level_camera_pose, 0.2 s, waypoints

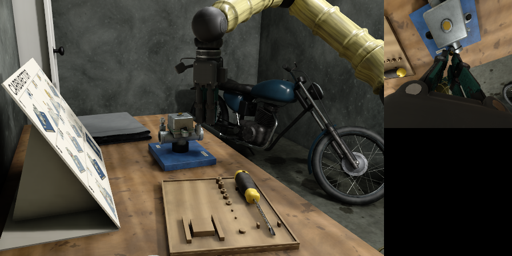R 41 226 876, -1 100 0, 32 0 95, 10. Camera 1164, 0 28 96, 100 -1 0
R510556469499600500532500595010

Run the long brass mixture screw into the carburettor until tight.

R510556470499600500513500599023
